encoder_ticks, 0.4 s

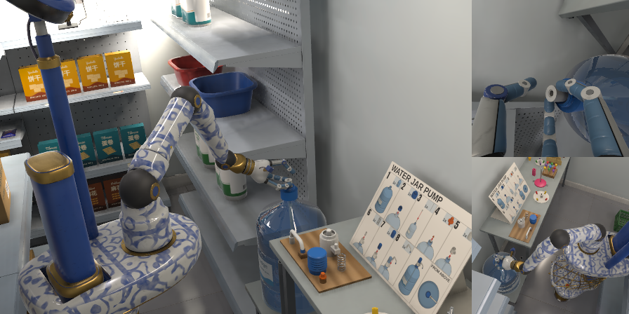R joints -30 57 -5 98 -111 46 -25, 684 111 88, 79 -39 -47, -42 22 -88, 33, tips 0 -34 147, 18 8 147, -18 8 147. Torso joints 577. Camera -461 -1278 1001, 51 76 -41, 80 -59 -9
1710,2694,1995,3162,788,2572,1768,33,0,-34,147,18,8,147,-18,8,147,577

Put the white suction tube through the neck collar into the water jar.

1710,2706,1995,3157,782,2574,1777,19,0,-34,147,10,8,143,-9,8,143,577
